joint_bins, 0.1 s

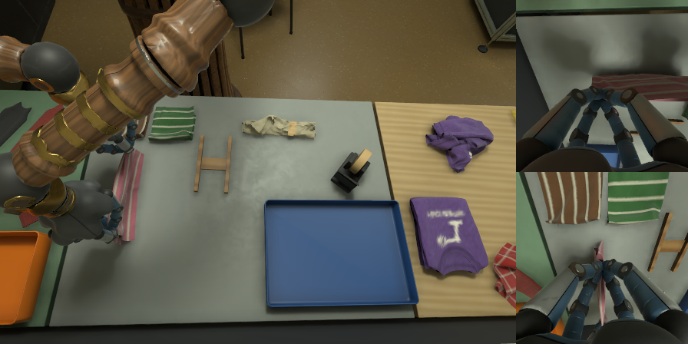R joints 38 68 -103 115 65 -85 36, 546 -44 122, 1 6 -100, 71 70 5, 0, tips 0 -10 180, 11 0 181, 1 10 181, -11 -2 180. L joints 7 88 -115 69 93 -66 108, 763 -47 124, 4 3 -100, -71 -70 -5, 4, tips 0 12 180, 10 3 180, 1 -12 180, -10 -4 179. Torso joints 431. Base. Camera 890 266 800, -37 7 -93, 1 100 7

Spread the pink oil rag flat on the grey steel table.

131 128 128 128 129 130 125 0 128 128 128 128 128 128 128 128 128 128 128 128 125 128 127 125 127 126 129 0 128 128 128 128 128 128 128 128 128 128 128 128 128 128 128 128
